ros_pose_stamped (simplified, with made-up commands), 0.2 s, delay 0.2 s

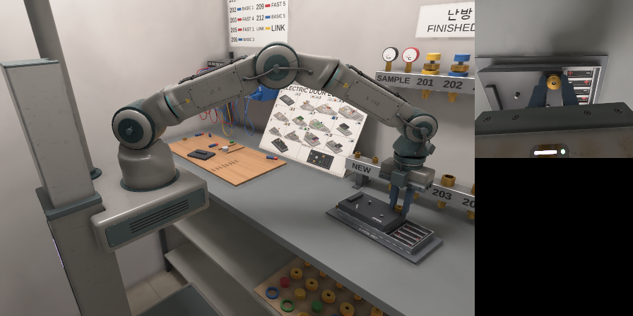R 516 -500 64, 0 0 -100, -3 -100 0, 21. Base. Camera -220 -750 511, 57 72 -40, 77 -64 -5
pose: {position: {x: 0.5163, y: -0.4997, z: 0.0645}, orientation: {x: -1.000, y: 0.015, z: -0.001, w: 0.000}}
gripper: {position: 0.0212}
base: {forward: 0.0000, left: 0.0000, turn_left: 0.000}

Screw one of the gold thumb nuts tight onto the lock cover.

pose: {position: {x: 0.5185, y: -0.4995, z: 0.0613}, orientation: {x: -0.885, y: 0.466, z: -0.001, w: 0.000}}
gripper: {position: 0.0138}
base: {forward: -0.0001, left: 0.0000, turn_left: 0.000}
